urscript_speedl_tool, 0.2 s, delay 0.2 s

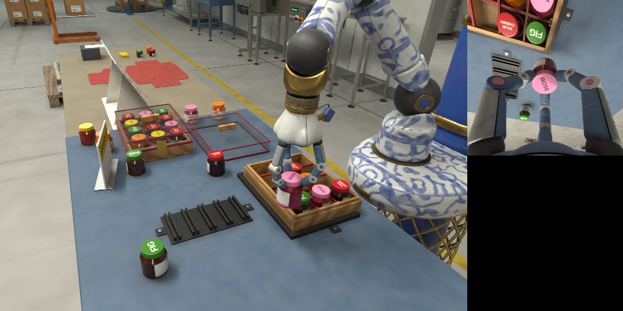R 125 383 589, -1 100 0, 18 0 -98, 37, tips 0 -27 146, 22 13 146, -23 13 146. Base. Camera 545, 1 49 87, 100 -2 0

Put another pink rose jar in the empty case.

speedl(in_tool([-0.026, -0.114, -0.002, 0.00, 0.00, 1.53]), a=5)
rq_move(215)
set_thumb([0.000, 0.000, 0.000])
set_index([0.000, 0.000, 0.000])
set_middle([0.000, 0.000, 0.000])
set_base([0.000, 0.000, 0.00])
